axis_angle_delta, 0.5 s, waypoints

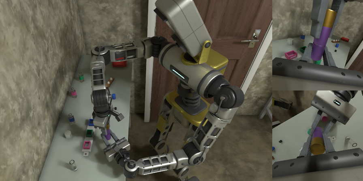R 471 -60 150, -1 0 -100, 76 65 0, 31. L 471 -65 98, -1 -100 0, -100 1 0, 30. Base. Camera 688 492 969, -41 -58 -71, -82 58 -1

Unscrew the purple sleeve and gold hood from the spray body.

right position: 0.1 0.0 0.0; rotation: -0.01 -0.01 1.00 68.1; gripper: 0.0
left position: -0.1 0.0 0.0; rotation: -0.02 -0.02 -1.00 8.2; gripper: 0.0
base: 0.0 0.0 0.0
